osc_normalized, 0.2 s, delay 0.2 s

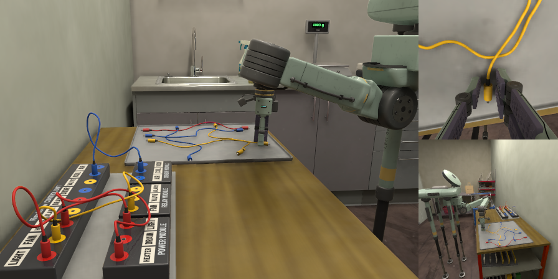R 481 -288 25, 3 -1 -100, -21 -98 0, 22. Base. Camera 768 894 357, -9 -96 -27, -100 9 0

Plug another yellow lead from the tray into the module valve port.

[0.000, 0.000, 0.000, 0.000, 0.000, 0.000, 0.80, 0.000, 0.000, 0.000]
